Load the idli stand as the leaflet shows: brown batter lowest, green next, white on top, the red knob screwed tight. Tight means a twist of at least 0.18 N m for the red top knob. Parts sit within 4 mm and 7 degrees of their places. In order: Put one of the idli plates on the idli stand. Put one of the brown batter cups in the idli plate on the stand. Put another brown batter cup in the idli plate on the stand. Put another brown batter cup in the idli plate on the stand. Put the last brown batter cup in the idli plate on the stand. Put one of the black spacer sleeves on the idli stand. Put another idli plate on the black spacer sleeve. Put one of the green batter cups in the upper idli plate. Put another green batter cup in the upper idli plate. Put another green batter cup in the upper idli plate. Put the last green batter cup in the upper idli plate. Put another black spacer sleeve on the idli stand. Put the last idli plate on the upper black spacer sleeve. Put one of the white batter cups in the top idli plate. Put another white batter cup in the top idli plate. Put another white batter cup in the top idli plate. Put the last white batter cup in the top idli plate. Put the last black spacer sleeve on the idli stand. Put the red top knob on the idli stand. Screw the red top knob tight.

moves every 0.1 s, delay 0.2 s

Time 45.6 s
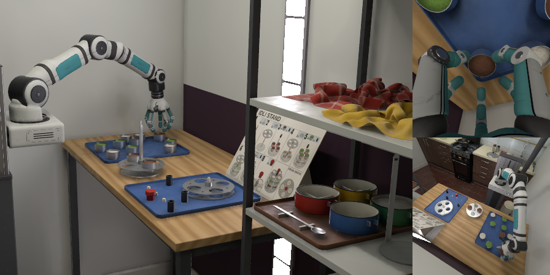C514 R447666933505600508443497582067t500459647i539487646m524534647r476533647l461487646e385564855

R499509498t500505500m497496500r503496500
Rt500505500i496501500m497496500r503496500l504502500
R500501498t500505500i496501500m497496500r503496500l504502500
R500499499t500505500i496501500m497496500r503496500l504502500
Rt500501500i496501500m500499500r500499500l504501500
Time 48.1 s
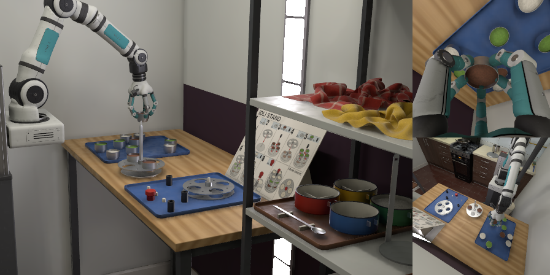C514 R431633869507599508455496589051t500467647i532490646m520528646r480527646l469490646e358516811

R482479451499503500500
R483478451499503501500
R484479450499503501500
R488481448499503500500
R493484447500503500500
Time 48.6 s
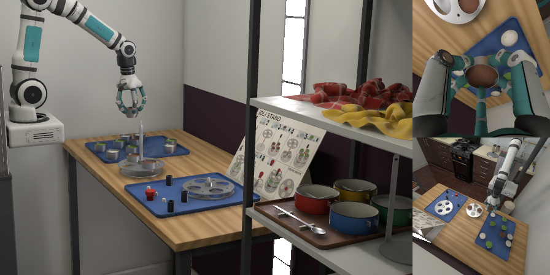C514 R422622843507599507460497592051t500467647i532490646m520528646r480527646l469490646e340511795

R499490446500503501500
R504496445499503501500
R509506446499503500500
R511516450499502500500
R510530459499502500500r512485493
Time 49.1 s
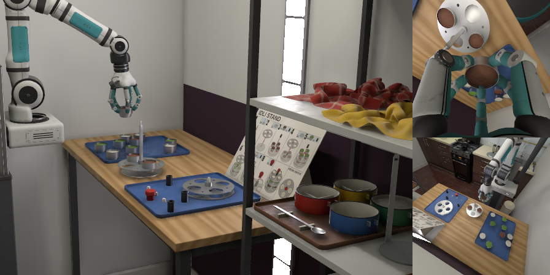C514 R422619815508599507465496594051t500467647i532490646m520528646r480527646l469490646e329510791

R509541469499502500500
R506548481
R504550490
R502545495
R501538498
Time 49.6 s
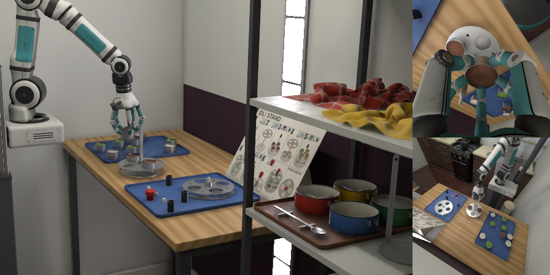C514 R426641801507600507468496595051t500467647i532490646m520528646r481527646l469490646e345511792

R500530499
R499522499
R499512499
hold
hold
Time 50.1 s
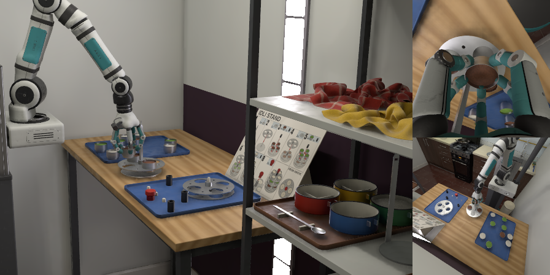C514 R426655801507600506467497595051t500467647i532490646m520528646r481527646l469490646e357514793

hold
hold
hold
R500500500
hold
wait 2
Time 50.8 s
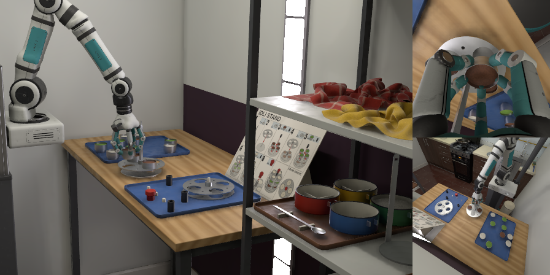C514 R426656801508600506468497595051t500467647i532490646m520528646r481527646l469490646e358514793

R499509499
R499520499
R500524499
R500520500
R499515500
R499510499t500511496i487505495m491488495r509489495l513504495
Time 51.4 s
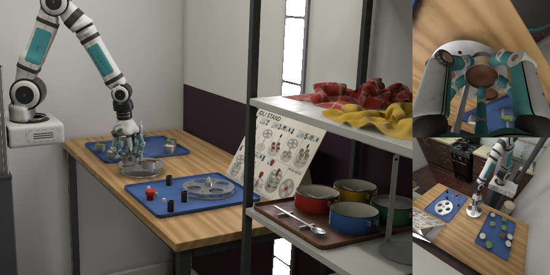C514 R426664801507600506468497595051t500467647i532490646m520528646r481527646l469490646e366516794

R500505499t500504499i495502499m497496499r503496499l505501499
Rt500499500i501500500m500501500r499500500l499500500
hold
Rt500499500m500500499r500501500l499500500
Ri500500499m500500499r500501500
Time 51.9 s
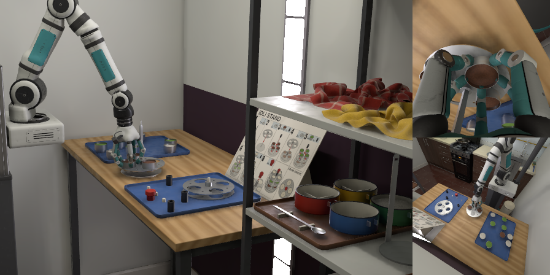C514 R426667801508600506467497595054t500466647i534489647m521529647r480528647l467490647e369518794

Rt500497500i502499500m502502500r499502500l497499500
Rt500494500i505498500m503504500r497504500l495498500
Rt500495499r497503500
Rt500498499i502499500m501501500r498501500l498499500
hold
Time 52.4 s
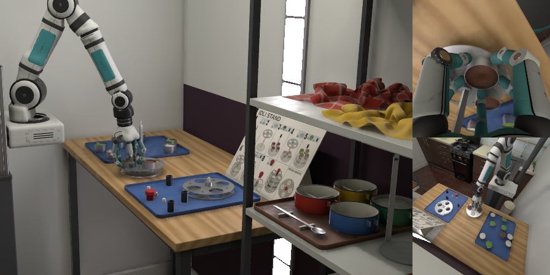C514 R426668801508600506468497595063t500460647i538488646m524532646r477532647l463488647e369518794

Ri499500500m499499500
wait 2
R498484499
R496466498500499500500
R494452497
R493446498499498500500t500498500i502500500m501502500r499502500l498499500
R491445502499497501500
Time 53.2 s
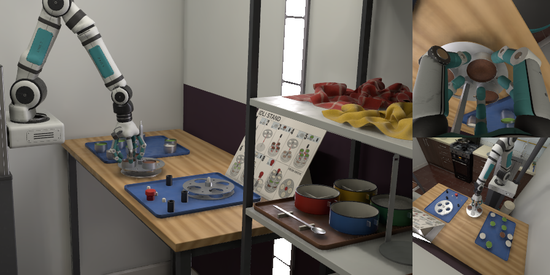C514 R425658800508600506467497594063t500460646i538488646m523532646r476532647l462488647e357513793

R486448508499495502500
R479460519500494503500
R473474531500494503500
R472491541499494503500
R476503548499494503500
